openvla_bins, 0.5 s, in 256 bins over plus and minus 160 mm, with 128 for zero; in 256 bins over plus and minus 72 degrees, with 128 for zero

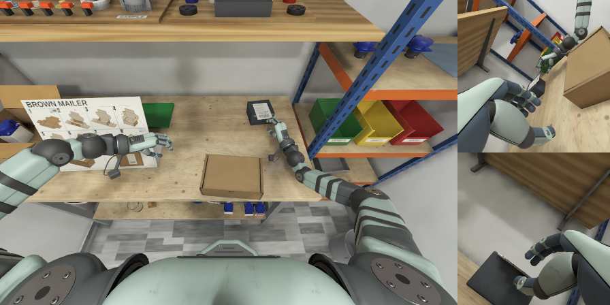R 189 -127 764, -39 -41 82, -6 -88 -47, 26, tips 13 20 104, 20 59 105, 5 59 105, -8 34 56. L -228 -4 578, 37 34 86, -81 58 12, 34, tips 13 -16 104, 18 -63 106, 3 -63 105, -10 -63 102. Base. Head 0 56. Camera 1544, 0 -56 -83

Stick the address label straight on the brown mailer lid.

126 125 134 128 128 128 84 128 128 128 128 128 128 128 128 128 128 128 128 128 128 128 128 128 128 109 128 128 128 128 128 128 128 128 128 128 128 128 128 128 128 128 128
